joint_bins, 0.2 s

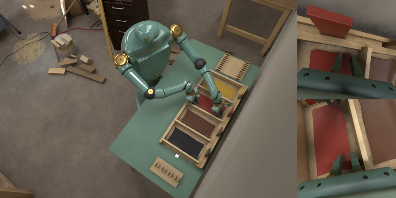R joints 82 -5 -96 73 70 -78 86, 545 131 837, 45 19 -87, 40 -92 0, 24. L joints 69 12 -42 46 55 -84 67, 726 215 837, 43 3 -90, 34 -93 13, 24. Torso joints 285. Base. Camera 1050 -467 2396, -43 17 -89, 52 85 -9

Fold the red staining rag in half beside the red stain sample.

130 129 129 132 131 124 131 56 128 129 129 134 130 122 132 56 128 128 128 128
